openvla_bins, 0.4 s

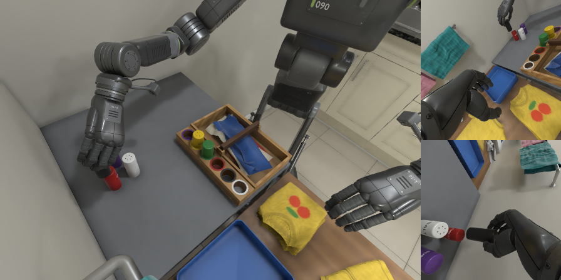R -261 37 498, -62 67 41, 45 73 -52, 30, tips 15 27 124, 21 72 125, 4 72 125, -12 66 121, -27 69 109. L 280 138 451, -25 64 73, 93 -6 37, 55, tips 15 -12 124, 21 -82 125, 4 -82 125, -13 -83 122, -27 -85 109. Base. Camera 608, 8 -62 -78

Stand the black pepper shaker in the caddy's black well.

175 134 130 125 140 141 40 128 128 128 128 128 128 128 128 128 128 128 128 128 128 128 128 128 128 128 128 128 147 128 128 128 128 128 128 128 128 128 128 128 128 128 128 128 128 128 128
